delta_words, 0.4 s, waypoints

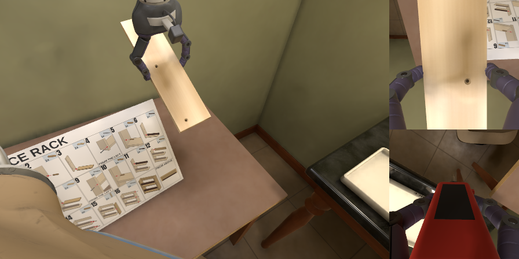R 384 323 51, 0 100 0, -86 0 52, 34, tips 0 -27 145, 0 24 146. L -69 229 399, -2 98 19, -85 8 -51, 72, tips 0 46 146, 0 -43 146. Base. Camera 618, 0 74 67, 100 0 0

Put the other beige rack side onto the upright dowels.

R up 1 close 15t500539481i500448464 L right 5 down 12 near 36 tipnear 3 cw 25 tipleft 8 close 15t500455486i500562472 B500500500
